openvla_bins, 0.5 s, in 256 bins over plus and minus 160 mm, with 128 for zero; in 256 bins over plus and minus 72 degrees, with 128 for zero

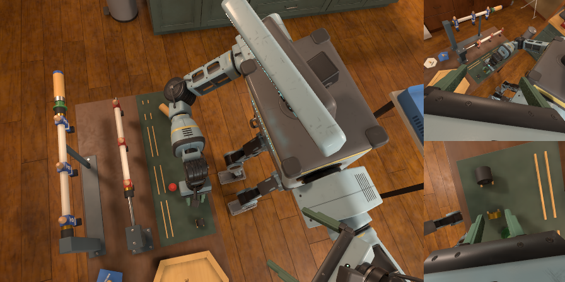R -66 233 1034, -5 66 75, -96 17 -22, 44. L 152 186 501, -61 -25 75, 62 -74 26, 110. Base. Camera 1075, 9 -36 -93

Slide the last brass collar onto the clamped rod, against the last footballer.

128 130 130 128 128 128 8 128 128 128 128 128 128 255 128 128 128
